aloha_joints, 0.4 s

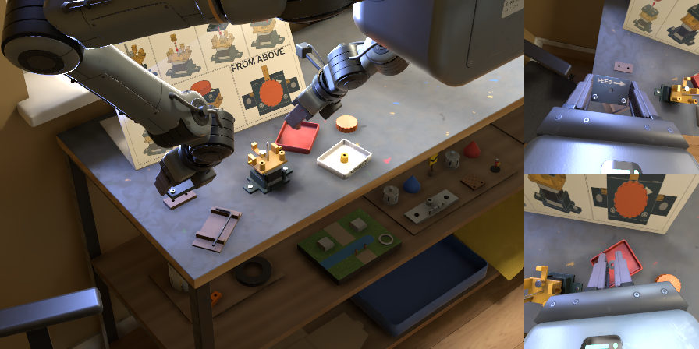R joints 21 27 -68 78 -1 -41 -121, 487 -100 59, 55 15 -82, 26 -97 -1, 15. L joints 71 43 -140 109 4 -55 -59, 400 234 135, 57 0 -82, 1 -100 0, 63. Torso joints 713. Base. Camera -629 799 1148, 61 -44 -66, -60 -80 -2
[1.235, 0.752, -2.436, 1.900, 0.071, -0.963, -1.030, 0.67, 0.368, 0.467, -1.181, 1.366, -0.018, -0.707, -2.118, 0.16, 0.713, 0.000, 0.000, 0.000]

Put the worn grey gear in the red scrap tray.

[1.235, 0.752, -2.436, 1.900, 0.073, -0.962, -1.031, 0.50, 0.373, 0.415, -1.214, 1.238, 0.024, -0.630, -2.127, 0.01, 0.713, 0.000, 0.000, 0.000]
